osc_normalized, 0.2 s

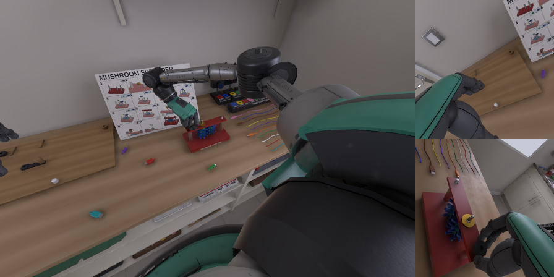R 477 -258 122, 0 1 -100, -84 -54 0, 19, tips 15 29 124, 24 65 126, 6 61 124, -10 43 56, -22 42 51. L 487 189 278, 0 0 -100, -100 0 0, 96, tips 15 12 123, 21 -106 124, 4 -106 125, -13 -107 122, -28 -104 102. Base. Head -37 46. Camera 79 -48 527, 53 -42 -74, -60 -80 2

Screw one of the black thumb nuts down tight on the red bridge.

[0.008, 0.004, 0.004, 0.007, -0.008, -0.600, 0.91, 0.000, 0.000, 0.000, 0.000, 0.000, 0.000, 0.000, 0.000, 0.000, 0.000, 0.000, 0.000, 0.000, 0.000, 0.000, 0.000, 0.000, 0.000, 0.000, 0.000, 0.000, -1.00, 0.000, 0.000, 0.000, 0.000, 0.000, 0.000, 0.000, 0.000, 0.000, 0.000, 0.000, 0.000, 0.000, 0.000, 0.000, 0.000, 0.000, 0.000, 0.000, 0.000]
